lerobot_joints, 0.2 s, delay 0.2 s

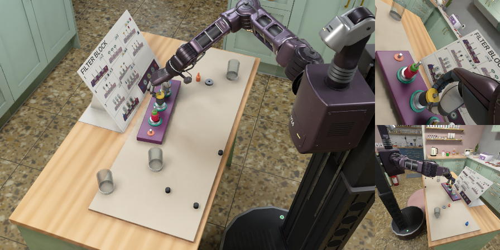R joints 103 75 -125 104 -123 40 -137, 484 -382 105, 0 -11 -99, 100 5 0, 28, tips 12 17 105, 20 57 106, 5 58 105, -8 34 52, -18 33 46. Torso joints 684. Base. Camera 562 749 1168, -11 -67 -74, -99 13 4
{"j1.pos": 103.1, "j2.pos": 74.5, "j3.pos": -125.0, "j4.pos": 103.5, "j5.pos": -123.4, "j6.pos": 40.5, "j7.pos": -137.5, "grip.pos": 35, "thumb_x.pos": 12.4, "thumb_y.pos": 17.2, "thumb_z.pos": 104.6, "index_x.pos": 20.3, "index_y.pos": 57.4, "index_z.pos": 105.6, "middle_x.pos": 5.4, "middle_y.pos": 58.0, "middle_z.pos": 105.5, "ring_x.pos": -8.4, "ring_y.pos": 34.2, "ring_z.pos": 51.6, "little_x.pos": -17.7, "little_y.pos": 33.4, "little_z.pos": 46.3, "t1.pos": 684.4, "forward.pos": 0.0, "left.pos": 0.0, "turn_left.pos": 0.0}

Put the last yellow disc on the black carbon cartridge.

{"j1.pos": 105.5, "j2.pos": 76.9, "j3.pos": -123.6, "j4.pos": 104.1, "j5.pos": -121.4, "j6.pos": 44.2, "j7.pos": -138.5, "grip.pos": 57, "thumb_x.pos": 12.4, "thumb_y.pos": 6.9, "thumb_z.pos": 104.7, "index_x.pos": 20.3, "index_y.pos": 71.0, "index_z.pos": 105.8, "middle_x.pos": 5.4, "middle_y.pos": 69.3, "middle_z.pos": 105.5, "ring_x.pos": -8.4, "ring_y.pos": 34.2, "ring_z.pos": 53.6, "little_x.pos": -18.2, "little_y.pos": 33.3, "little_z.pos": 46.8, "t1.pos": 684.4, "forward.pos": 0.1, "left.pos": -0.1, "turn_left.pos": 0.0}
